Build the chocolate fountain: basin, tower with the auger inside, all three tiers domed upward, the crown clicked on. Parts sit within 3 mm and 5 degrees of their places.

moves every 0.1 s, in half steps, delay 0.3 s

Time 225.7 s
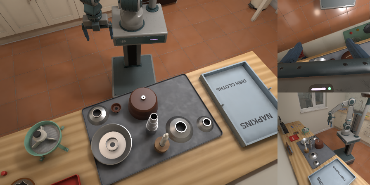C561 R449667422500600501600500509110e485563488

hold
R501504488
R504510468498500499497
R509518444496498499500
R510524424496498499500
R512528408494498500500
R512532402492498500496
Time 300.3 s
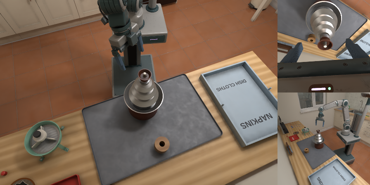C561 R491638366523596483560500580108e482567463

R490496506
hold
hold
hold
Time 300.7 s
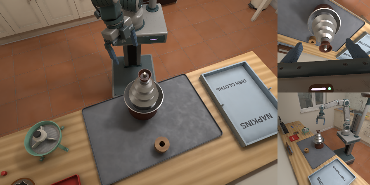C561 R487636369523596483560500580108e482566466

hold
hold
hold
hold
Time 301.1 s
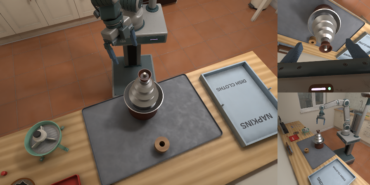C561 R487636369523596483560500580108e482566466

hold
hold
hold
hold
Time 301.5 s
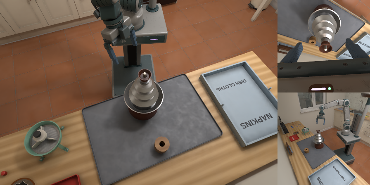C561 R487636369523596483560500580108e482566466

done
